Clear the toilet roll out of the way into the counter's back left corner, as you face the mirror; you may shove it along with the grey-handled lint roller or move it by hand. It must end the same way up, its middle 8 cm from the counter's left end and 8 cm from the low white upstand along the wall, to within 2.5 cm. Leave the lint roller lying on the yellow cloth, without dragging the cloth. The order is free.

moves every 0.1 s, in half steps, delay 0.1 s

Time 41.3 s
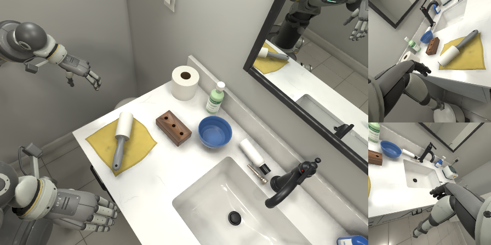C559 R464627272500600500599500489081t513490603i518589604m503590605r489590602l476588586e429593196 L431651376500600500400500505072t513503604i520418605m506418605r492466555l482467550e344649396

done
